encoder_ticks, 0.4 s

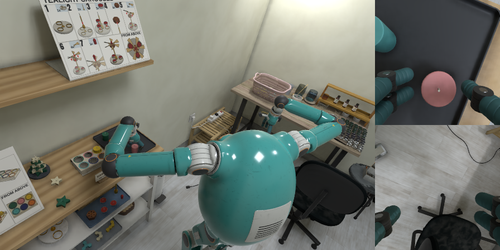R joints 15 93 7 137 91 -95 82, 306 -368 997, 14 -9 -99, 85 -51 16, 84, tips 0 -51 145, 12 50 146, -12 50 146. L joints 30 74 -25 100 -99 68 -106, 470 381 847, 26 -23 -94, -65 -76 1, 53, tips 0 35 145, 12 -35 147, -12 -35 146. Torso joints 476. Base. Camera -515 613 1807, 70 -38 -60, -35 -92 17
2218,3108,2129,3607,3083,968,2982,84,0,-51,145,12,50,146,-12,50,146,2394,2888,1760,3187,916,2817,841,53,0,35,145,12,-35,147,-12,-35,146,476,0,0,2048

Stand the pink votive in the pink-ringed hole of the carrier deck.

2217,3109,2130,3607,3084,968,2982,83,0,-51,145,12,50,146,-12,50,146,2391,2885,1763,3187,913,2818,841,36,0,24,145,12,-22,146,-12,-23,146,476,0,0,2048
